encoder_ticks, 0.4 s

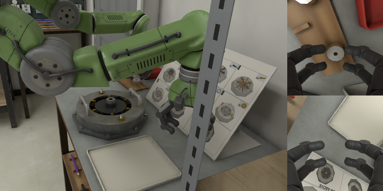R joints 16 -9 41 78 125 141 -20, 457 -303 110, 0 0 -100, -63 78 0, 34, tips 18 -25 131, 18 25 131, -18 25 130, -18 -25 131. L joints 4 21 20 49 145 108 -58, 581 229 31, 0 0 -100, 94 -33 0, 30, tips 18 23 130, 18 -23 130, -18 -23 131, -18 23 131. Torso joints 820. Base. Camera 112 -719 472, 43 79 -44, 89 -45 6
2227,1940,2509,2940,3471,3657,1823,34,18,-25,131,18,25,131,-18,25,130,-18,-25,131,2089,2283,2273,2603,3700,3281,1390,30,18,23,130,18,-23,130,-18,-23,131,-18,23,131,820,0,0,2048

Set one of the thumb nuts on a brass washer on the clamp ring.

2227,1940,2510,2940,3471,3658,1822,34,18,-25,131,18,25,131,-18,25,130,-18,-25,131,2087,2303,2240,2581,3723,3232,1415,30,18,23,131,18,-23,130,-18,-23,131,-18,23,131,820,0,0,2048
